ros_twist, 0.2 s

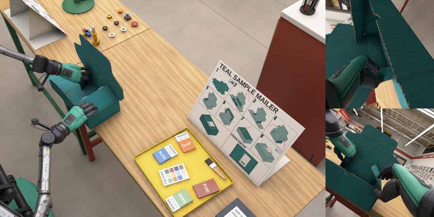R 549 -114 913, 63 26 -73, 73 13 67, 40, tips 15 22 124, 20 75 125, 4 79 125, -12 85 122, -27 87 109. L 654 103 876, 64 30 -71, -41 91 2, 0, tips 14 -39 124, 20 -51 126, 5 -50 124, -13 -48 121, -27 -49 109. Base. Camera 274 -984 2048, 38 48 -79, 79 -61 0

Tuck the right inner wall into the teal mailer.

right_twist: {linear: {x: 0.000, y: 0.000, z: 0.000}, angular: {x: 0.00, y: 0.00, z: 0.00}}
right_gripper: {position: 0.063}
right_thumb: {thumb_x: -0.001, thumb_y: -0.030, thumb_z: -0.004}
right_index: {index_x: 0.001, index_y: 0.027, index_z: -0.002}
right_middle: {middle_x: 0.000, middle_y: 0.008, middle_z: 0.002}
right_ring: {ring_x: 0.000, ring_y: 0.005, ring_z: 0.000}
right_little: {little_x: 0.000, little_y: 0.000, little_z: 0.000}
left_twist: {linear: {x: 0.000, y: 0.000, z: 0.000}, angular: {x: 0.00, y: 0.00, z: 0.00}}
left_gripper: {position: 0.000}
left_thumb: {thumb_x: 0.000, thumb_y: 0.000, thumb_z: 0.000}
left_index: {index_x: 0.000, index_y: 0.000, index_z: 0.000}
left_middle: {middle_x: 0.000, middle_y: -0.016, middle_z: 0.010}
left_ring: {ring_x: 0.002, ring_y: -0.001, ring_z: 0.005}
left_little: {little_x: 0.000, little_y: 0.000, little_z: 0.000}
cmd_vel: {linear: {x: 0.000, y: 0.000}, angular: {z: 0.00}}
